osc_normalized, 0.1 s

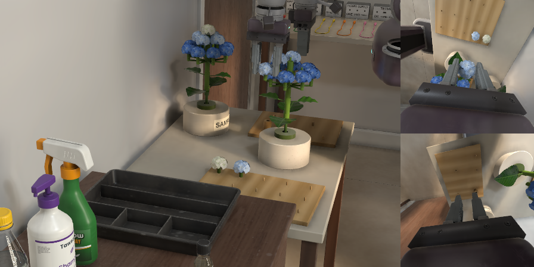R 357 -210 979, -1 0 -100, 0 100 0, 25. L 394 128 1008, 1 1 -100, 100 -1 1, 39. Base. Camera 88 1640 1446, 28 -89 -37, -95 -30 2

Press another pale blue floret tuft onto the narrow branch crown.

[0.000, 0.000, 0.000, 0.000, 0.000, 0.000, 0.48, -0.049, -0.124, 0.063, 0.000, 0.000, 0.000, 1.00, 0.000, 0.000, 0.000]
